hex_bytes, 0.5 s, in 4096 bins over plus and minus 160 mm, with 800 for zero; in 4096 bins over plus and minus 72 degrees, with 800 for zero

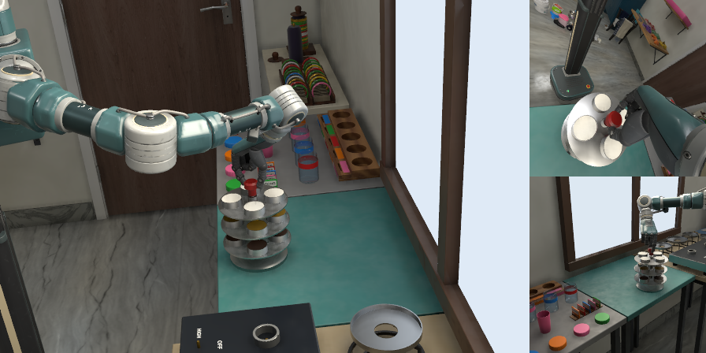R -96 741 1427, 0 100 0, -82 0 57, 16, tips 14 25 124, 16 68 125, 6 44 69, -10 40 61, -21 40 55. Base. Camera 1745, -4 46 89, 100 9 0

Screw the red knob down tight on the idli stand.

80A7FA80A8007FFCE6FDC81080880B8008008008018017CA8028047DA7F980E7E2800800800
